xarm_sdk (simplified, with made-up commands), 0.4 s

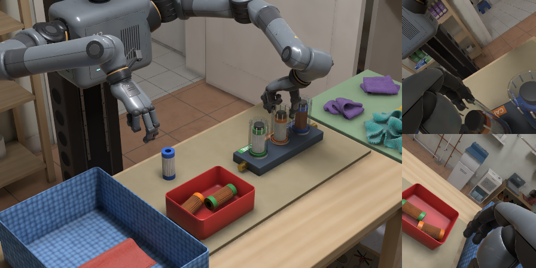R 538 -206 1077, 0 0 -100, 100 0 0, 48, tips 17 14 123, 26 79 125, 6 79 125, -13 40 67. L 593 254 984, 0 -1 -100, 98 20 0, 50, tips 17 -12 123, 26 -79 125, 6 -78 125, -14 -43 56. Base. Camera 1738 -1019 1990, -64 54 -54, 65 76 -1
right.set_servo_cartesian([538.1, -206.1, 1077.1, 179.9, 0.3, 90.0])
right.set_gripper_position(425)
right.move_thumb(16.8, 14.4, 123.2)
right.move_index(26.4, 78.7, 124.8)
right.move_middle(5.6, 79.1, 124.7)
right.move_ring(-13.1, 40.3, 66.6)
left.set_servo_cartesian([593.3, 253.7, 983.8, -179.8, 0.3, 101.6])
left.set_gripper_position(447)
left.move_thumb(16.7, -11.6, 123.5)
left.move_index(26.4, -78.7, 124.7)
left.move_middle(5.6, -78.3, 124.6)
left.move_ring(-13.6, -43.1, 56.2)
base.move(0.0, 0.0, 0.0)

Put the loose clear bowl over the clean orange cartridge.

right.set_servo_cartesian([536.9, -206.4, 1077.5, 179.9, 0.3, 90.0])
right.set_gripper_position(423)
right.move_thumb(16.7, 14.1, 123.1)
right.move_index(26.8, 79.5, 124.7)
right.move_middle(5.6, 79.0, 124.7)
right.move_ring(-13.3, 40.2, 65.9)
left.set_servo_cartesian([593.1, 254.3, 989.1, -180.2, -0.4, 105.2])
left.set_gripper_position(495)
left.move_thumb(16.2, -8.6, 123.5)
left.move_index(26.5, -81.1, 124.6)
left.move_middle(5.6, -80.8, 125.1)
left.move_ring(-13.5, -43.2, 56.2)
